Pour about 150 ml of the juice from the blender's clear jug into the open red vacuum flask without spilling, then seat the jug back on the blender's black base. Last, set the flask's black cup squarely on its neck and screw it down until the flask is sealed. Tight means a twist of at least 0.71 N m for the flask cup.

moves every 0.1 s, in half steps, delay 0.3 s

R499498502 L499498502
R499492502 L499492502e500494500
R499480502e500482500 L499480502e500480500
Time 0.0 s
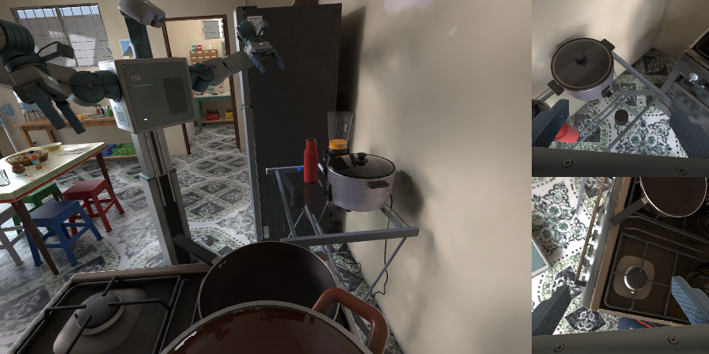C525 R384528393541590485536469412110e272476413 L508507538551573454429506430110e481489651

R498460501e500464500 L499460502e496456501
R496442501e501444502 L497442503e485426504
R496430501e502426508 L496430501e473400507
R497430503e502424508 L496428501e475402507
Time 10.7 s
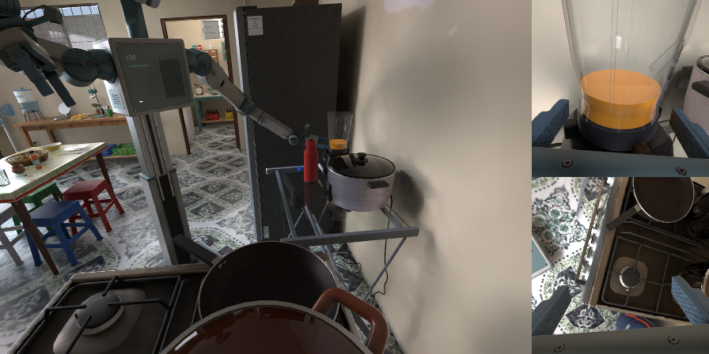C525 R384511393541590485536469412110e272459413 L591614600594513467467500406110e465559636

L529498490
L521498492
hold
L504496499
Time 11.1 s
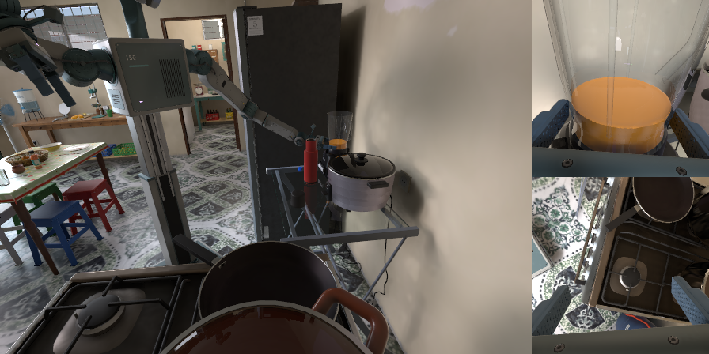C525 R384511393541590485536469412110e272459413 L599615598594513467467500406110e470562629

hold
L498496501498500501460
L498496501500500500460
L498496501500500500460
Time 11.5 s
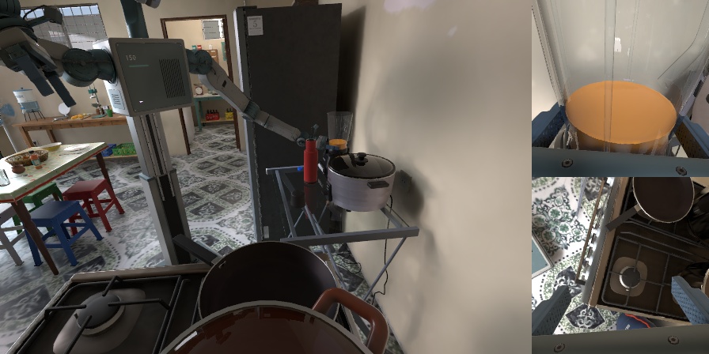C525 R384511393541590485536469412110e272459413 L601615597594513467467500406110e472563626

hold
L498498501500500500460
L498498501500500500490
L498498501500500500490
L498498501500500500490
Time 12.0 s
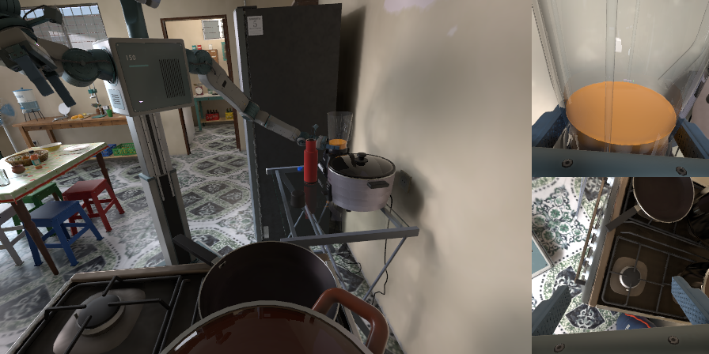C525 R384511393541590485536469412110e272459413 L601615597594513467467500406104e472563626

hold
hold
hold
hold
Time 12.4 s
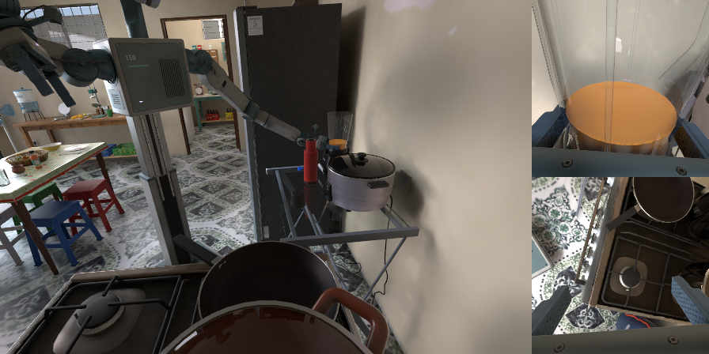C525 R384511393541590485536469412110e272459413 L601615597594513467467500406104e472563626

L498490501
L498484501
L499472502
L499460502
L498450501
L494450500
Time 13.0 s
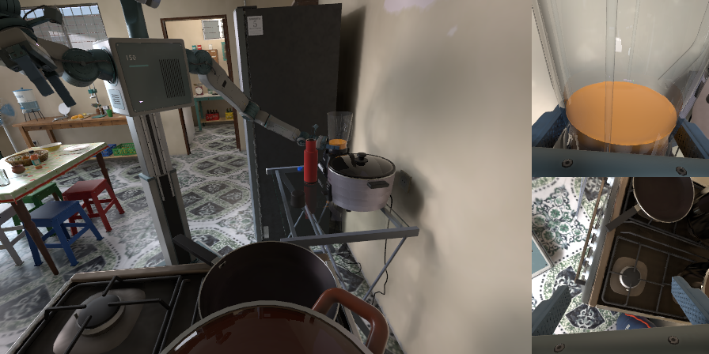C525 R384511393541590485536469412110e272459413 L601615597594513467467500406104e472563626

L493452498
L493460496
L495472497
hold
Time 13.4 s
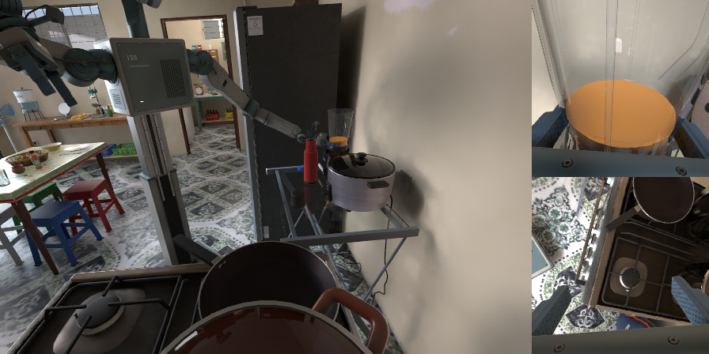C525 R385511394541590485536469412110e272459413 L602610597594514467467500406104e472559631

hold
hold
hold
hold
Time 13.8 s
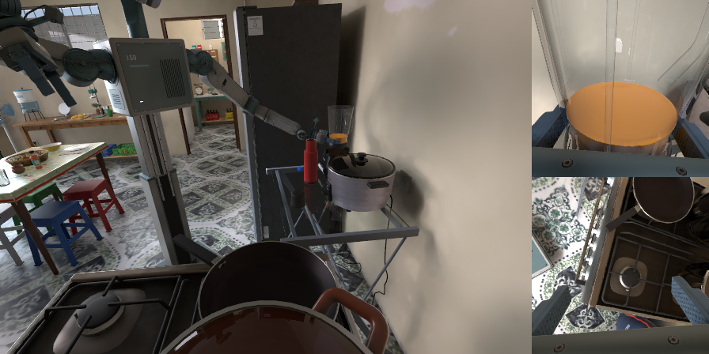C525 R384511393541590485536469412110e272459413 L602606597594514467467500406104e472557633

hold
hold
L493488498
hold
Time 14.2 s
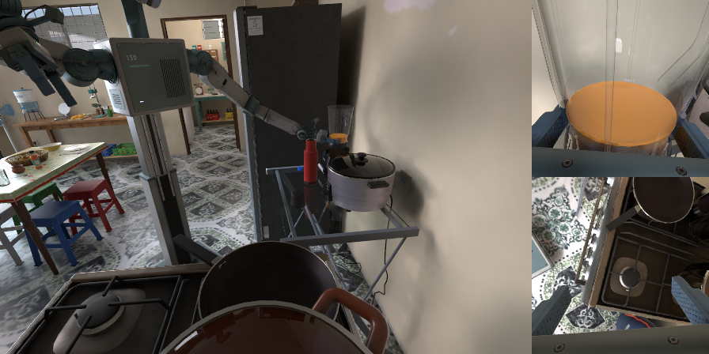C525 R384511393541590485536469412110e272459413 L602606597594514467467500406104e472557634

hold
L496490499497500497500
hold
hold
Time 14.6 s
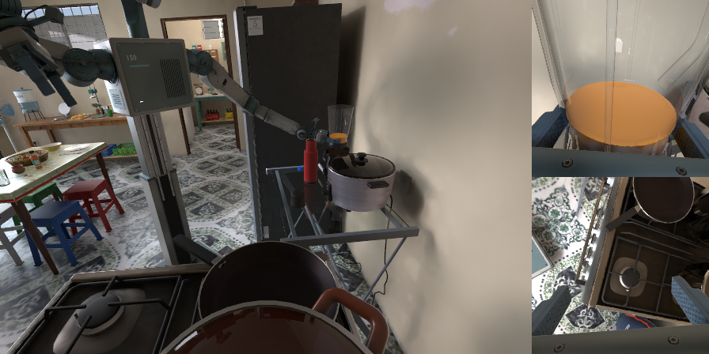C525 R385511393541590485536469412110e272459413 L602606597593514467467500406104e471556634

hold
L493470489497504497500
L489446480494508493500
L483418465491514490500
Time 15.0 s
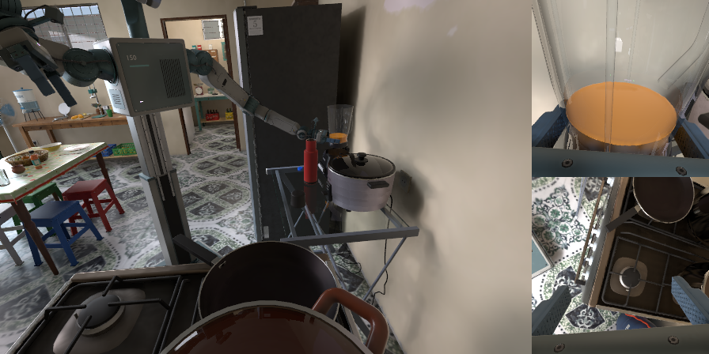C525 R384511393541590485536469412110e272459413 L602605597594512467467499406104e471557634

L476400455488516487500
L467386438484520486500
L457376422478520485500
L447378407474520486500
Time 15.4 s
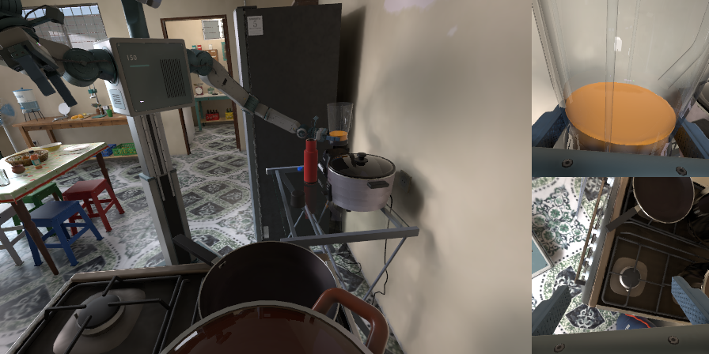C525 R385511393541590485536469412110e272459413 L601600594593510464464498407104e471554636

L435386395470518487500
L425402387468516490500
L415420382465512495500
L408444379465508501500
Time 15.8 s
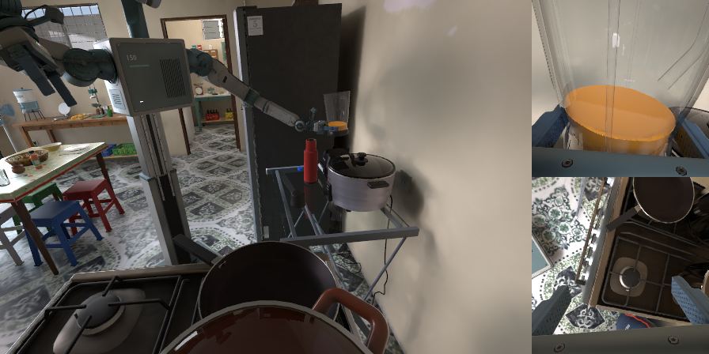C525 R384511394541590485536469412110e272459413 L596583583589499454454491412104e472544643

L402464377464504505500
L398486380463502510500
L396506380464500514500
L396530387466498519500
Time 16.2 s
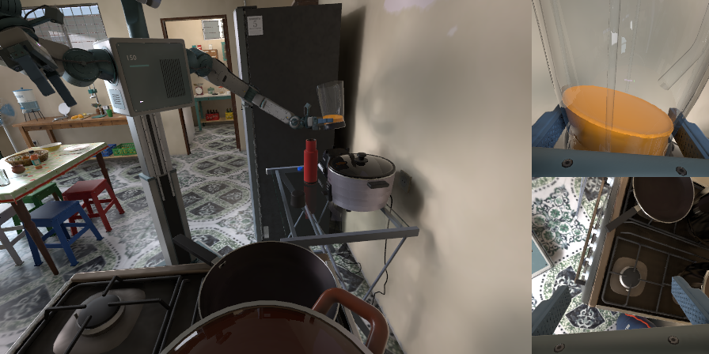C525 R384511393541590485536469412110e272459413 L584571565585487449448478418104e471543645

L397548393467496523500
L400570404470496528500
L405586413471496532500
L411602428476496535500
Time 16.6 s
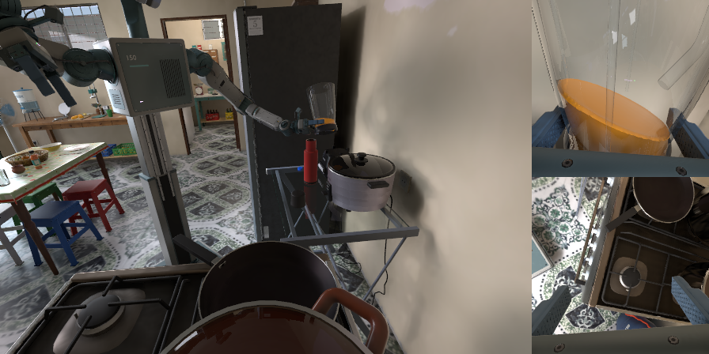C525 R384511393541590485536469412110e272459413 L569571547586484453450458424103e461560638

L418610441479496537500
L429606459480498534500
L441596472481498532500
L457574485482500527500
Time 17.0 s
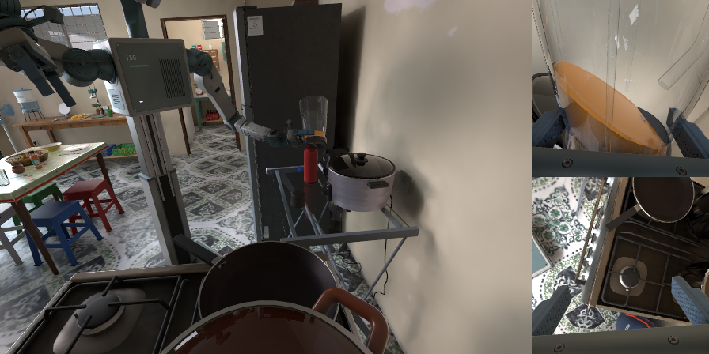C525 R384511393541590485536469412110e272459413 L554585533590491457461439431103e444579623

L469552492483500523500
L481524499482500517500
L488500501481500513500
L493484504482500509500
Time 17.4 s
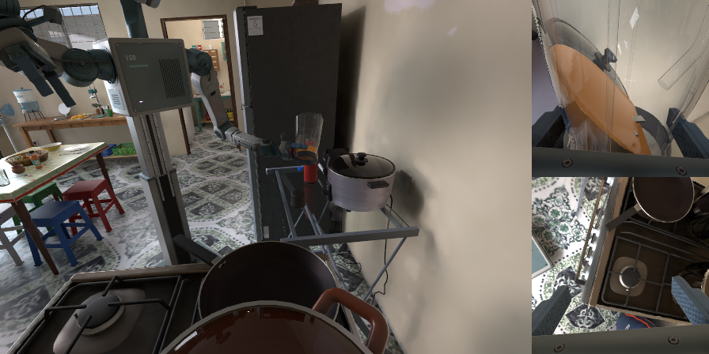C525 R384511393541590486536469412110e272459413 L544601527591504459475426438103e432586614

L495476503485502504500
L497476503486500504500
L499478502490500501500
hold
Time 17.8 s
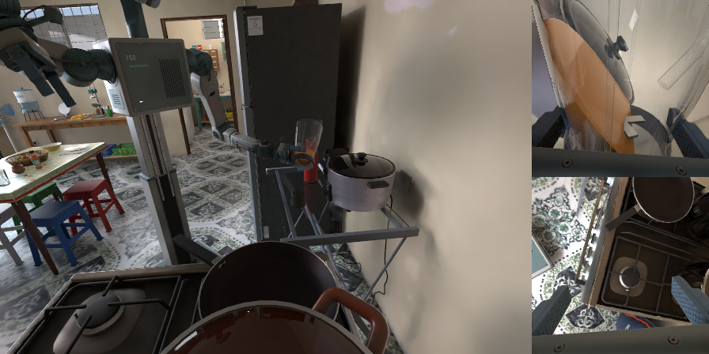C525 R384511393541590486536469412110e272459413 L542604526591508458482418446103e430587613

L499488502498500499500
hold
hold
hold
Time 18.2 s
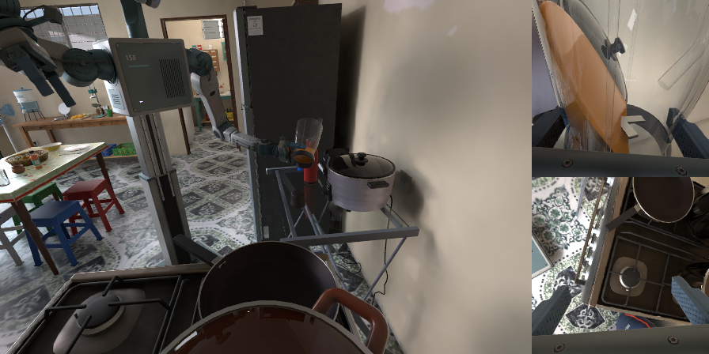C525 R384511393541590486536469412110e272459413 L542601526590507458484414452103e430586615

hold
hold
L499496504
hold
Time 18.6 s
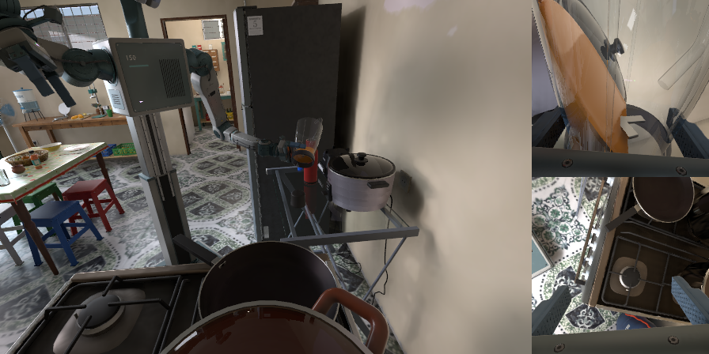C525 R384511393541590486536469412110e272459413 L542601526590507458484414452103e430586615

hold
hold
hold
L499492502498500499500
